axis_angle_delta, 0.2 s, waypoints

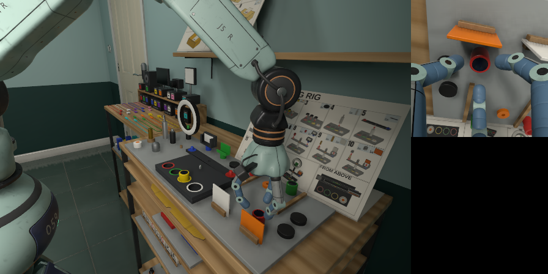R 522 -173 888, 0 0 -100, 1 100 0, 44, tips 0 -30 146, 26 15 147, -26 15 146. Base. Camera 281 -512 1195, 30 89 -35, 95 -32 1

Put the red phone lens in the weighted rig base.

position: 0.0 0.0 -0.1; rotation: -0.81 -0.58 0.11 0.1; gripper: 4.4; thumb: 0.0 0.0 0.0; index: 0.0 0.0 -0.1; middle: 0.0 0.0 0.0
base: 0.0 0.0 0.0
